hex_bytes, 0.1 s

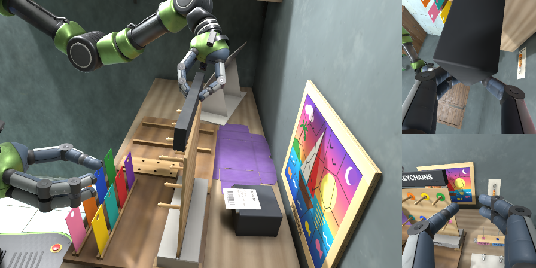R -138 284 348, 99 9 10, 10 0 -99, 31, tips 0 -25 146, 12 24 147, -12 24 146. L 11 255 614, -22 64 -73, 98 16 -15, 13, tips 0 15 144, 12 -14 146, -12 -16 146. Base. Camera 614, 5 50 86, 100 -9 0

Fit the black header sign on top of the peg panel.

8028007FB800800800C0080080080080080080080080080081780A80F800800800FFF800800800800800800800800800800800800
